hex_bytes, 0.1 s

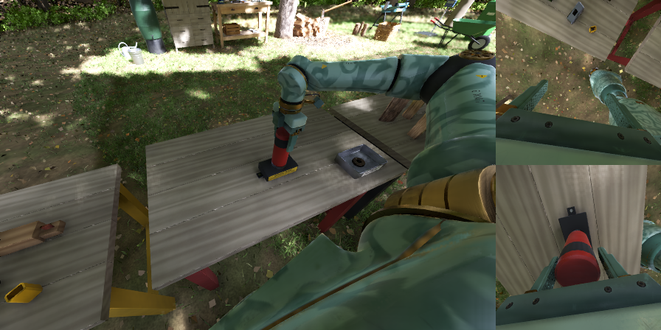R 123 375 439, 0 100 -1, 40 -1 -92, 72. L -535 86 -151, 0 100 0, 83 0 56, 110. Base. Head -34 49. Camera 532, 0 75 66, 100 0 0

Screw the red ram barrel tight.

8027FD7FA8077F769895A800800800800800800000800800800800800
